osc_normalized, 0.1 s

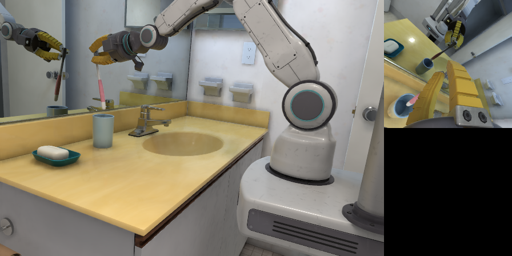R 735 -84 1043, 96 -12 -24, 16 -49 86, 16. Camera 71 683 1022, 36 -91 -20, -92 -38 9

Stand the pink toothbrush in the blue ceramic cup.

[-0.001, -0.001, -0.025, 0.000, 0.000, 0.000, 0.80]
